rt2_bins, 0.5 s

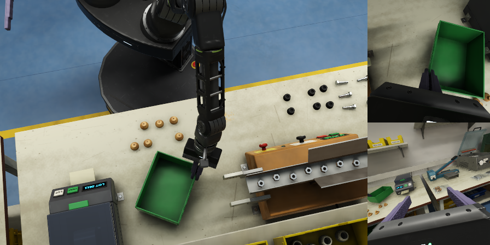R 451 -260 280, 81 51 -28, 54 -84 4, 110. L 457 537 72, 40 10 -91, 22 -97 0, 4. Camera 704 634 1337, -28 -17 -94, -54 84 1

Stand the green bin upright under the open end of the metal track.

0 128 128 128 128 128 128 0 88 172 140 128 128 184 255
